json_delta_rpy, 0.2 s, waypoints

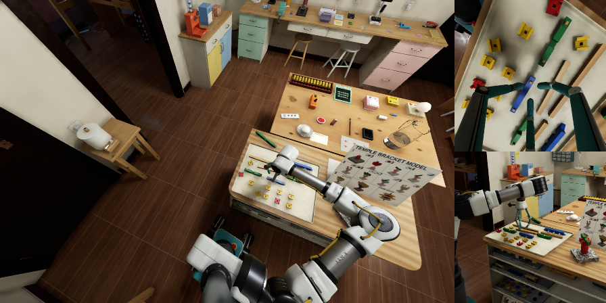R 571 -55 70, 0 0 -100, 99 14 0, 36, tips 0 -24 200, 21 13 200, -21 12 199. Base. Camera 139 27 1005, 41 24 -88, 50 -87 0

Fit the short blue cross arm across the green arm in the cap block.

{"arm": {"position": {"x": 0.5, "y": 0.0, "z": -12.3}, "grip": 0.20, "thumb": {"thumb_x": 0.0, "thumb_y": -0.1, "thumb_z": 0.0}, "index": {"index_x": 0.0, "index_y": 0.1, "index_z": -0.1}, "middle": {"middle_x": 0.0, "middle_y": 0.1, "middle_z": -0.1}}, "base": {"forward": 0.0, "left": 0.1, "turn_left": 0.0}}
